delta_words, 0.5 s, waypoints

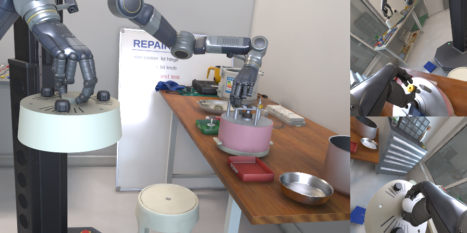R -188 154 631, 0 100 0, 89 0 -45, 32, tips 14 23 124, 23 70 125, 6 71 125, -10 43 56, -22 42 51. L 260 273 1201, 0 100 0, 50 0 87, 22, tips 15 -28 124, 24 -65 125, 6 -65 125, -10 -40 66, -22 -39 59. Base. Camera 460, 2 28 96, 100 -9 0

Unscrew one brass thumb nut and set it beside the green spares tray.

R left 1 up 1 close 15t503526492i498486496m500487495r500500500l501499501 L right 0 tipaway 0 close 8t500495500i500504500m500504500r500500500l500500500 B500500500
